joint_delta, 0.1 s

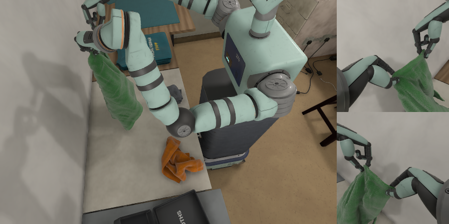R joints 102 54 -47 87 100 -85 80, 589 -68 1293, 18 41 -89, 95 14 26, 0, tips 12 32 105, 14 44 106, 5 38 53. L joints 88 24 -10 85 80 -113 71, 598 35 1292, 24 -39 -89, -91 24 -35, 0, tips 13 -33 103, 14 -45 104, 6 -38 53. Torso joints 249. Base. Camera 426 501 1648, -4 -51 -86, -98 17 -5

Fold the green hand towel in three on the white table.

R501499497487488502507500t502516494i503484493m500500500 L510487480483432526522501t501490496i502510496 B500500500
